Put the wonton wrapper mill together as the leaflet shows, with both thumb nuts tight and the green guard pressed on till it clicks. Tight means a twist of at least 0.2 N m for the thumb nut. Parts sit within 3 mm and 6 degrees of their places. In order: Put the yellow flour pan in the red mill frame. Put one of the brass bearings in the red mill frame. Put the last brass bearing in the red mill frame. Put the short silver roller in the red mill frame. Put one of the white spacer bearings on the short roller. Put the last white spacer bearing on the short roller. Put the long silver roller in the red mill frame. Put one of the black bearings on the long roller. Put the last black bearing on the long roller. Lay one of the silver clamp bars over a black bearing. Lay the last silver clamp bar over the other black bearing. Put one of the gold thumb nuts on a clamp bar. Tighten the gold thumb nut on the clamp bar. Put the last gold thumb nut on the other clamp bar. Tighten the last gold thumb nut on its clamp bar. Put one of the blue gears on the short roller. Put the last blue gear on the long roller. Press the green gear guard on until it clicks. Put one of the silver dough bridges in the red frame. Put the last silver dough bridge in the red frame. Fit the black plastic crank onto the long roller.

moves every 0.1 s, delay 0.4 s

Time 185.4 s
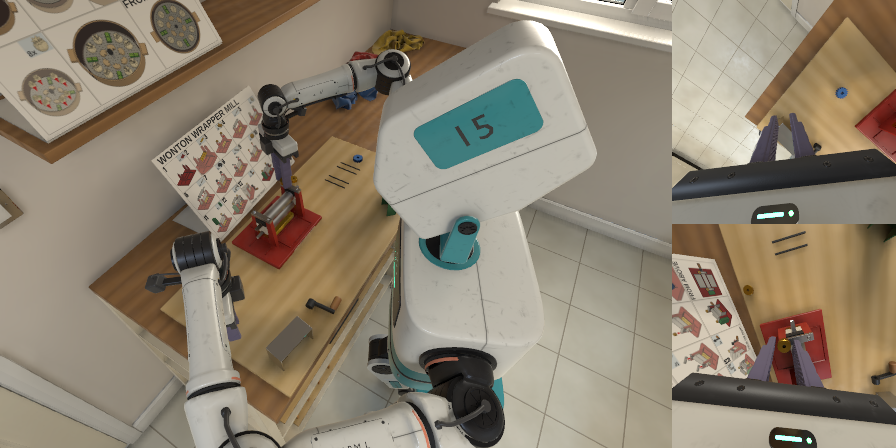C550 R462694445500600500574500433031e534620465 L449684326500600500471500596022e476626256

R500500500500486500500
hold
hold
R500500500500500499484
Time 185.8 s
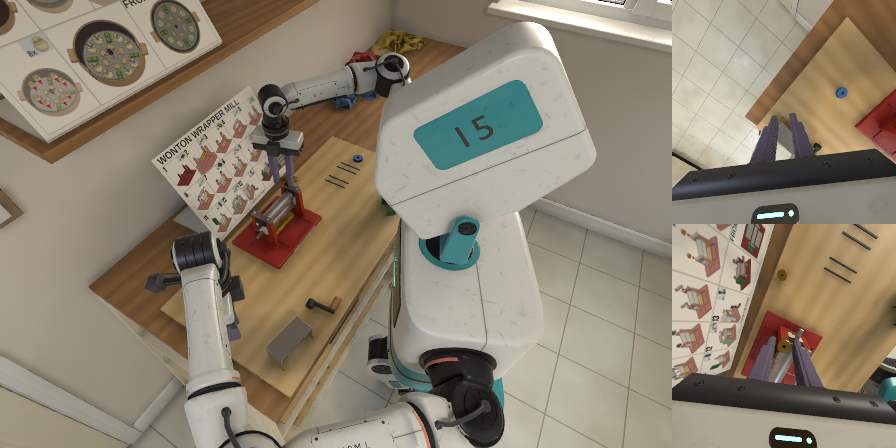C550 R462694445500600500599500483031e534621466 L449684326500600500471500596022e476626256

hold
hold
hold
hold
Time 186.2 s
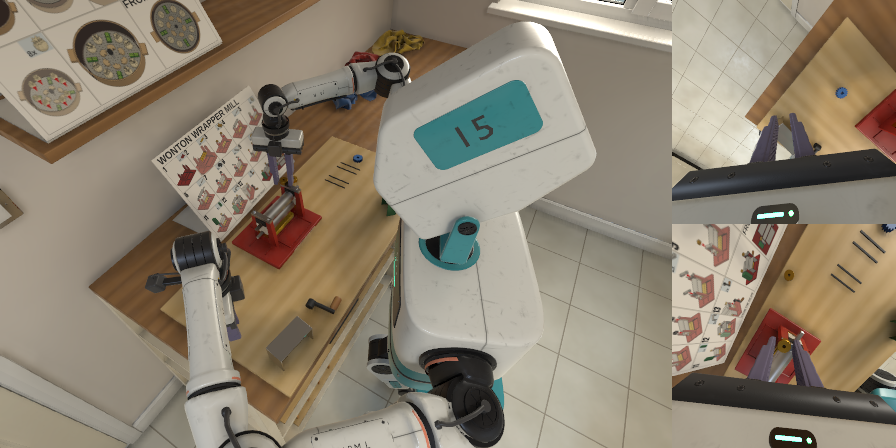C550 R462694445500600500599500488031e534621466 L449684326500600500471500596022e476626256

hold
hold
hold
R500500500500501501500
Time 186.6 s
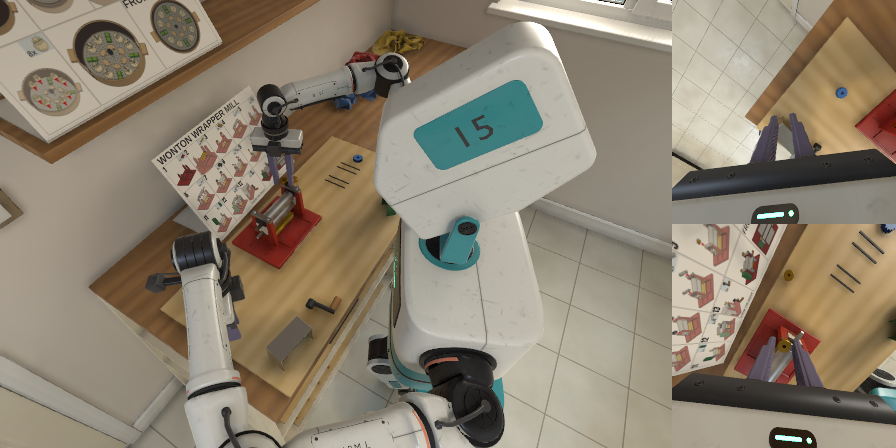C550 R462694445501600500599499488024e534621465 L449684326500600500471500596022e476626256

R500500500500511501500e501503502
R500500500500524500500
R500500500500535500500
R500500500500543500500
R500500500500547500500
